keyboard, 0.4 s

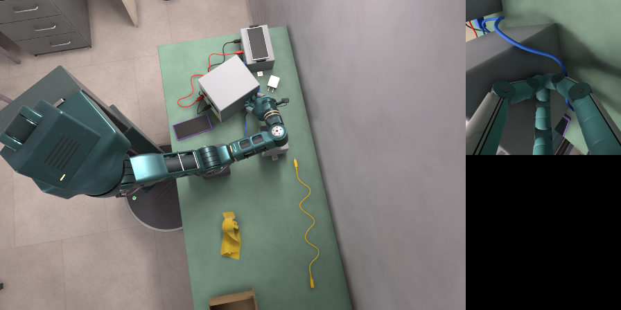R 69 1181 452, -46 74 49, -22 44 -87, 0, tips 0 -5 152, 5 3 154, -5 3 154. Base. Camera 1253, 0 98 19, 100 0 0

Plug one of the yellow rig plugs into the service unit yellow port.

> z71 B 0 0 0.1
